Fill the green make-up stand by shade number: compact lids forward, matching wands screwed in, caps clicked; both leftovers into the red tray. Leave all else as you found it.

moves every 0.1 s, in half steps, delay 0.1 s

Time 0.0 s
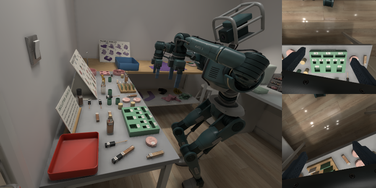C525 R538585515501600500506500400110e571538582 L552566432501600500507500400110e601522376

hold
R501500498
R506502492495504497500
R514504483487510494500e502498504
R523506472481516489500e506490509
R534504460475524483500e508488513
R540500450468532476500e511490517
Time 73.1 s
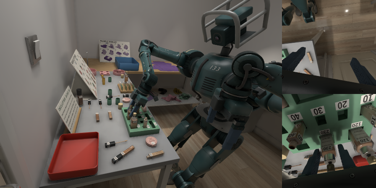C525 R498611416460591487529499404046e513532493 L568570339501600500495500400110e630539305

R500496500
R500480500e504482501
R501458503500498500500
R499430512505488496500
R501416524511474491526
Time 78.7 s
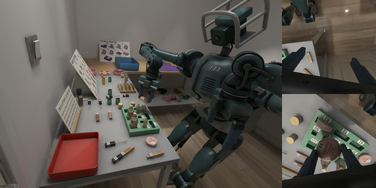C525 R519597424477596486576509436056e513538506 L568570339501600500495500400110e630539305

R535528418464570529500
R534530420463570531500
R533532426464568529500
R523536451475546519500
R512540474488524511500
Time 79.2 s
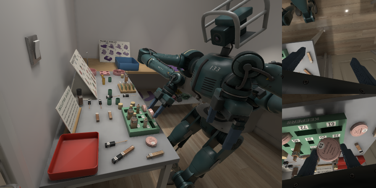C525 R528606406447583482531500405056e513545477 L568570339501600500495500400110e630539305

R504526493
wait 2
R500500500
hold
R500502500
R499506502e500496500
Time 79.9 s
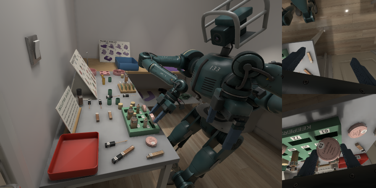C525 R528608406446582483529499404056e513548475 L568570339501600500495500400110e630539305

R497508501
R498508499
R500508500
R502508501
R500508500
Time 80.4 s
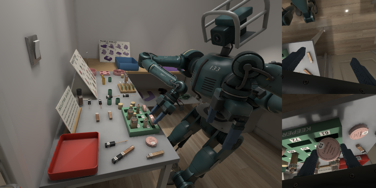C525 R528610406446582483529499404056e513548474 L568570339501600500495500400110e630539305

R496504499499502502500
R496502499497502508500
R500504500497500512500
R504506501496498514500
R504506501496500514500
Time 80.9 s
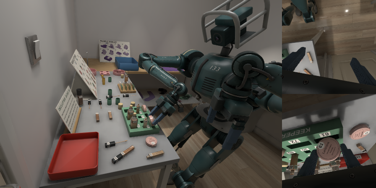C525 R528612406441579481529499404056e514549473 L568570339501600500495500400110e630539305

R503506502496500514500
R504506501494500516500
R504506501497500515500
R503506502497500515500
R502506501496500514500e505500482
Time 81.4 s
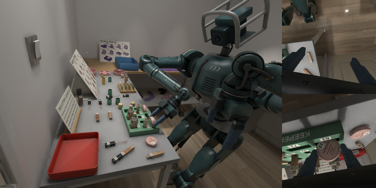C525 R529613406431569478529499404056e515552468 L568570339501600500495500400110e630539305

R502508501
R503510499
R500510500
R500510500
hold
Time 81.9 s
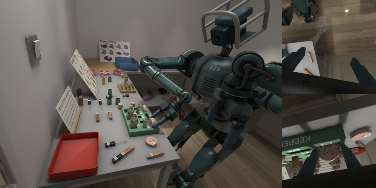C525 R529615406428565477529499404056e516553466 L568570339501600500495500400110e630539305

hold
R500502500500500500512 L488514507502496494460
R500498500 L473528516503492488460
R499484502 L452546526503486481460
R498464503 L439560534503480473460
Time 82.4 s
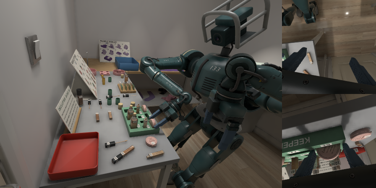C525 R529614406428565477529499404068e516552466 L562575342509600502501502400092e621537305

R498440518503498495500 L433566539506478470460
R496424538505496489500e486446558 L432566541506478470460
R493424558506494484500e483438587 L432566541506478470460e388498531
R491432571507492483500e487444609 L430566540506478470460
R492436577508492481500e495450619 L429566542504478472468
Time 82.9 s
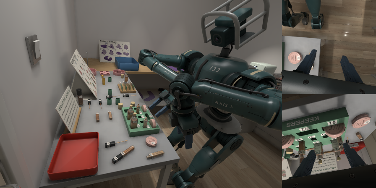C525 R528598416434572477532499405068e512539484 L546591352534594510520504402051e591536312

R493438579509492479500 L430568540504478472500
R491436578510492478500 L431566538506478473500
R492438581510490478500 L437568537505480474500
R491442583510490478500 L459560526504486483500
R492450588510490478500 L482548512503494492500
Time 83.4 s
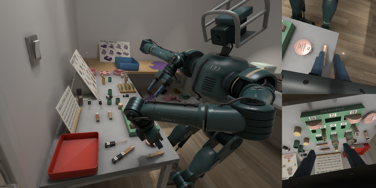C525 R525580440453586479542500409068e518531520 L528611363554581523539500408024e567547327

R491456593511490476500 L493526503501498498500
R491464597512490474500 L497508501
R490474602515490474500
R489484606517490475500
R489494606517490475500
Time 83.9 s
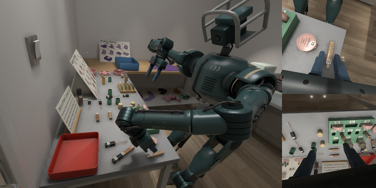C525 R523571464473595485550500413068e536535548 L527614363555580524540500408024e566549329

R488500608516490472500
R488502608518490473500
R489504603517490475500
R493506582513492480500
R494504556509494487500
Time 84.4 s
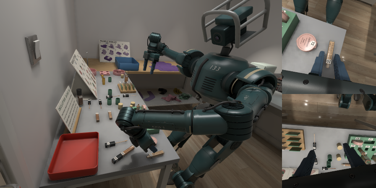C525 R520571493498600497558499419068e550542559 L527614363555580524540500408024e566549329

R496502528
R499502509504500498500
hold
hold
L503508495
